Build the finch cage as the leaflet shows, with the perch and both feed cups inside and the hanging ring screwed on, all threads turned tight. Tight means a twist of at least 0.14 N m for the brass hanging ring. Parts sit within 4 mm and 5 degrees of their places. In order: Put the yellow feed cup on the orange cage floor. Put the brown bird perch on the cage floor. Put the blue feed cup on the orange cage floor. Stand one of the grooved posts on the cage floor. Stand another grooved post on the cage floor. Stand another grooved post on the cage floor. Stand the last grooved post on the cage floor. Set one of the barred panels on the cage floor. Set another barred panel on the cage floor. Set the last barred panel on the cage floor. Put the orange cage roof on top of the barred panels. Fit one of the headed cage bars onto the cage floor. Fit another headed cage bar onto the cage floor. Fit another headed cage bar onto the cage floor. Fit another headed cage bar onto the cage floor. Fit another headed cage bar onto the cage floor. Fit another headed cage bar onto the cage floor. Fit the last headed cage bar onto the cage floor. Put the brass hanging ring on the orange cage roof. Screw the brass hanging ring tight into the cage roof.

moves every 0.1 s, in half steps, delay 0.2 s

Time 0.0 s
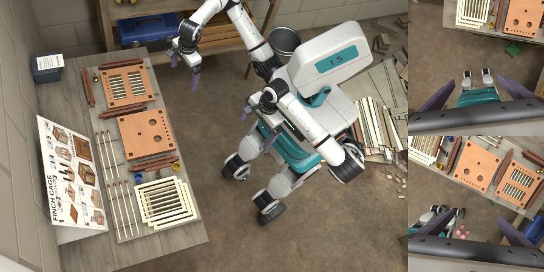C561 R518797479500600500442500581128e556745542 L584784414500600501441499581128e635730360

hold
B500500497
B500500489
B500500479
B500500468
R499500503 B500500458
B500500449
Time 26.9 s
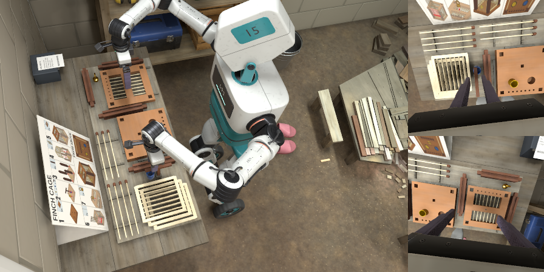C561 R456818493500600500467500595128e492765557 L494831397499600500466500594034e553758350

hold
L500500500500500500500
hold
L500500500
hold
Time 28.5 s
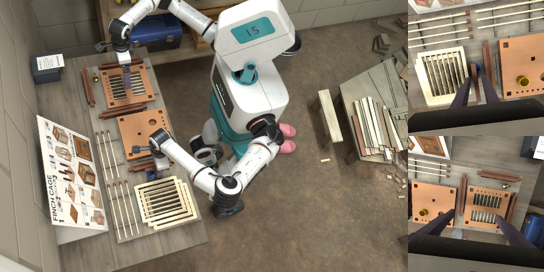C561 R456818493500600500467500595128e492765557 L498846398499600500469499595034e553763348

L500498500500500500466
hold
hold
hold
hold
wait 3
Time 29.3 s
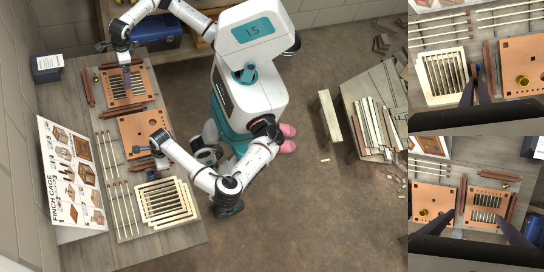C561 R456818493500600500467500595128e492765557 L498846398499600500469499595011e553763348

R483498503498500501460 L500482500
R462498506498500501460 L498464501
R438504508498500504460 L496456505500492500500
R421514511 L494458510499484498500
R412524516499500503460 L489466520499476498500
R412532516499500503460 L485476530500468500500
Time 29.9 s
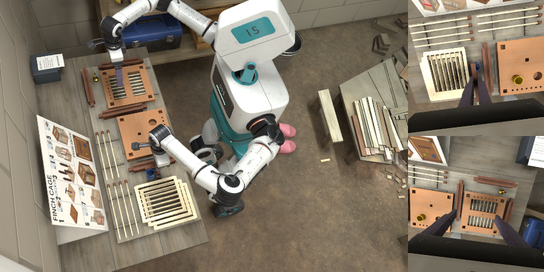C561 R446819495499600498467501595103e491766555 L497838399499600500465499594011e554761349

R423540515503498501462 L482484533500464500500e478478529
R438546513503498498500 L481488534500464500500
R463544508 L481490534500464500500
R483536503503500501500 L481492534500464500500
R496518500 L482494536500464500500
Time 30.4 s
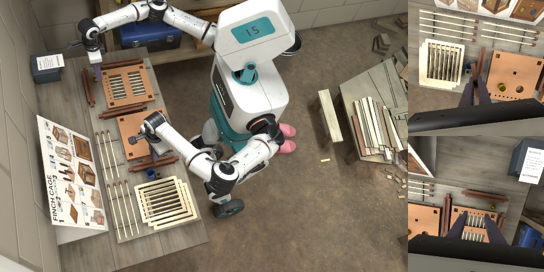C561 R426829499501600499467501594050e486770544 L493833407500600499438500578011e548755356

L481494534501464502500
L481496532501464502500
L482496533500466500500
R500500500 L482496536500466500500
L480496537498464501500e480486542
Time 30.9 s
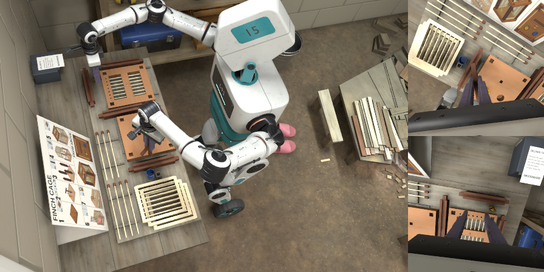C561 R425832499500600500467500594050e485772543 L488831417500600499415500552011e542753364

L480498537498464501500
L480498537500464500500
L481498539501464502500
L481498539501464502500
L481498539501464502500
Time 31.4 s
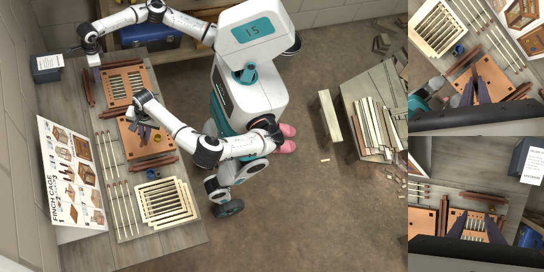C561 R425832499500600500467500594050e485772543 L483830427501600498402501520011e536751375

L481500539500466500500
L481502539498466501500
L481506539499464503500
L482512533501466502500
L487520526501472502500
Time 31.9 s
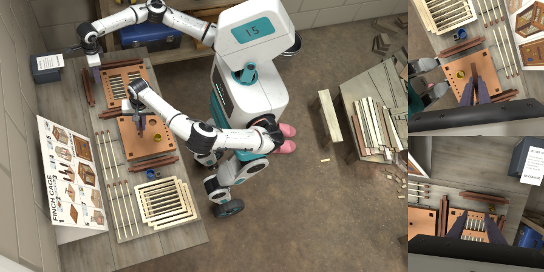C561 R425832499500600500467500594050e485772543 L477830438501600498401500486011e531751387

L493528516500482500500
L497530506
L500520500
hold
hold
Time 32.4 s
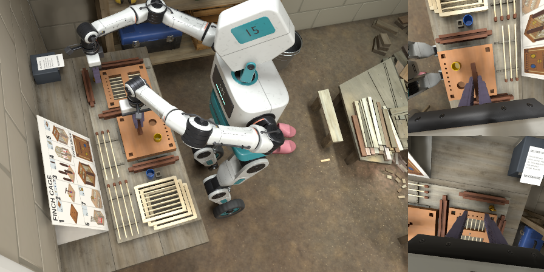C561 R425832499500600500467500594050e485772543 L475837443501600498405500468011e528754393

hold
hold
L498506501
L499516503e499500505
L499522503
L499522503
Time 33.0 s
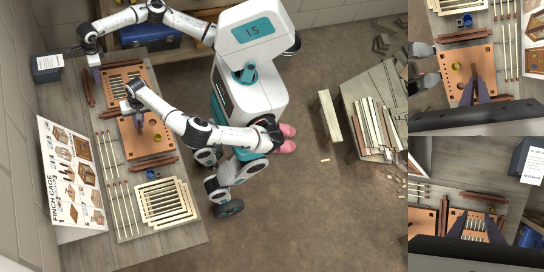C561 R425832499500600500467500594050e485772543 L475838443501600498405500468011e528755393

L500524500
L500524500
L500516500
hold
hold
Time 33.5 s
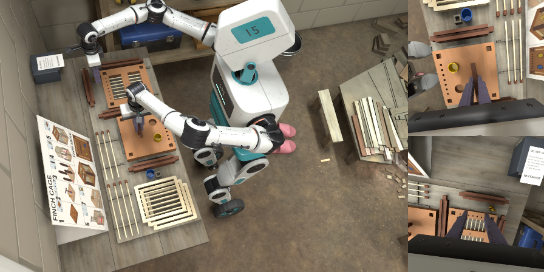C561 R425832499500600500467500594050e485772543 L475844443501600498405500469011e527757394

L500502500500500500540
L500502500500500500540
L500502500500500500540
L500502500500500500540
L500500500500500500524
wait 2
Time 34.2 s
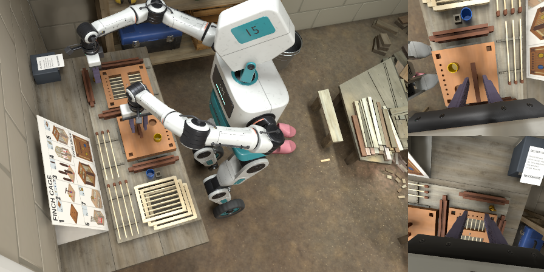C561 R425833499500600500467500594050e485772543 L475845443501600498405500469051e526757394

hold
hold
hold
hold
L500498500
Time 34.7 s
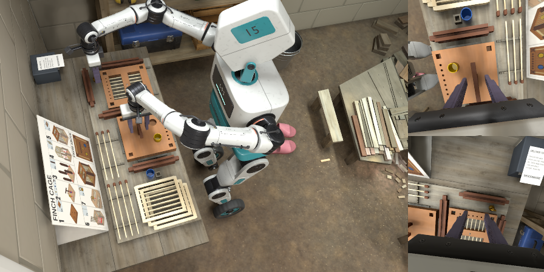C561 R425832499500600500467500594050e485772543 L475844443501600498405500469054e526757394

L500480500
L501462497
L504454486500502500500
L510456469502504499500
L519472441502506499500
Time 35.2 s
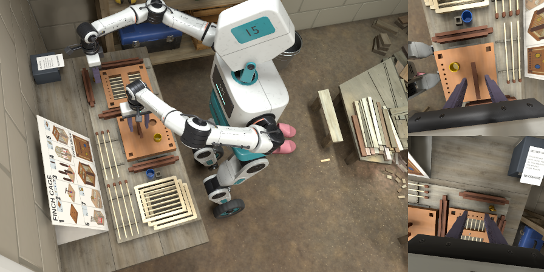C561 R425832499500600500467500594050e485772543 L475840443500600498405500469054e527755393

L526492418501508497500
L530504404501510497500
L531512401501512497500e541496423
L532518403500512500500
L533522405500514500500
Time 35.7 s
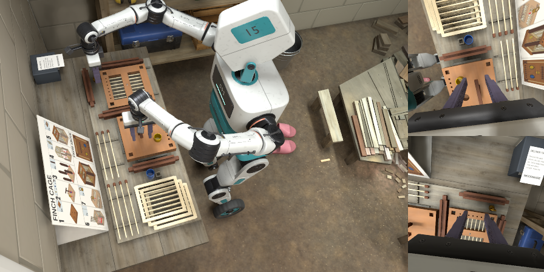C561 R425832499500600500467500594050e485772543 L480834425501600499403501475054e535751377

L531528410500516500500
L527534422500514500500
L518534448498508501500
L510530473498504501500
L502518492
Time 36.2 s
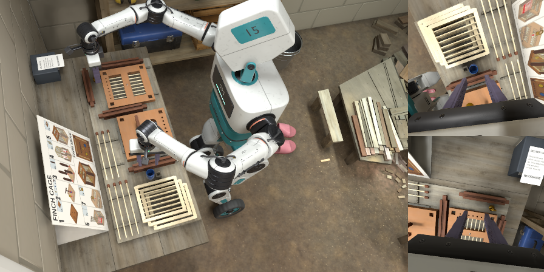C561 R425832499500600500467500594050e485772543 L488841400500600500401500488054e547754358

hold
L500500500
hold
hold
L500514500501502497500
L497530499502502496500
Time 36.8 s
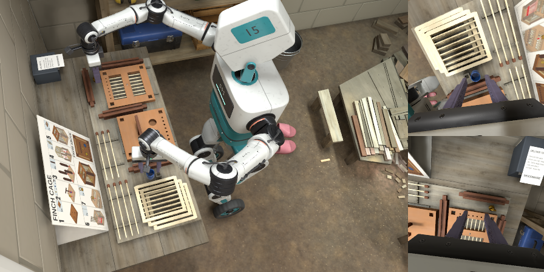C561 R425832499500600500467500594050e485772543 L490845397500600500400500490054e548756355

L497538499502502496500e489514504
L500536500
L501530502
L503524501
L500514500
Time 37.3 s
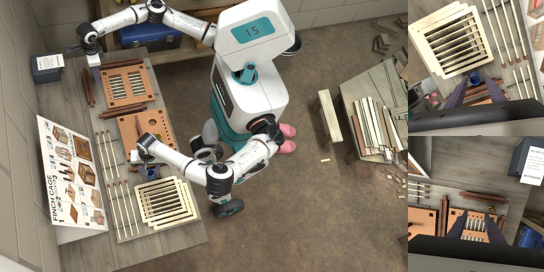C561 R425833499500600500467500594050e485772543 L489853397502600501400502492054e546759356

hold
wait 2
L500498500500500500477
hold
L500500500
hold
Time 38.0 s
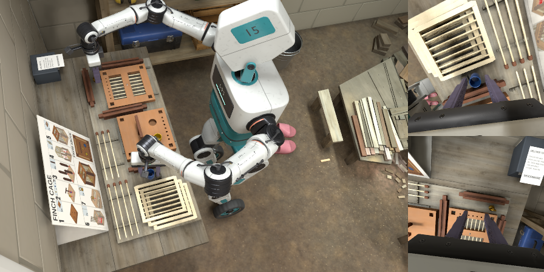C561 R425832499500600500467500594050e485772543 L490856397502600501400502492054e545761356

hold
hold
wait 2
R506496483500504504500 L500482500
R510496462503506510500 L502462503
R518502439505506513500 L506452522500506500500
